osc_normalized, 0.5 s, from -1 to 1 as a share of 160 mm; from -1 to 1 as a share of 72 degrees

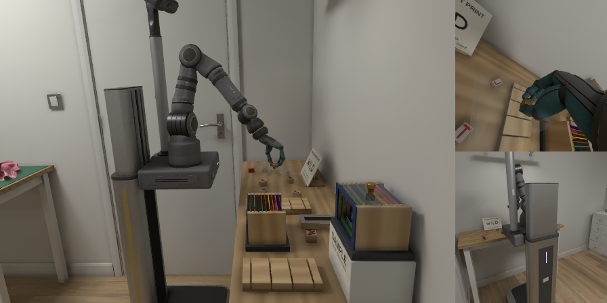R 418 -40 954, -1 -2 -100, 92 -39 0, 10, tips 13 27 104, 20 47 105, 5 51 105. Base. Camera 345 -1190 1296, -9 97 -24, 100 8 -5

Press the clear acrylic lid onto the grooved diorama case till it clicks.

[-0.097, -0.705, 0.031, -0.006, -0.002, -0.129, 1.00, 0.000, 0.000, 0.000, 0.000, 0.000, 0.000, 0.000, 0.000, 0.000, 0.000, 0.000, 0.000]
